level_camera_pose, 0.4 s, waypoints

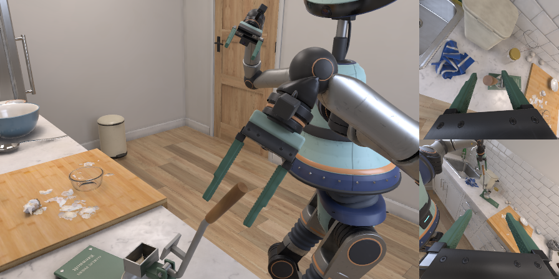R 99 164 1161, -29 36 -89, -91 -40 13, 80. L 31 284 448, -52 80 -30, -85 -44 30, 58. Camera 1463, 0 38 93, 100 0 0
R525541540471536411409460513080 L508571362448580470415456530058

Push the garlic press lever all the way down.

R525541540471536411409460514080 L507573361448580469415457531058
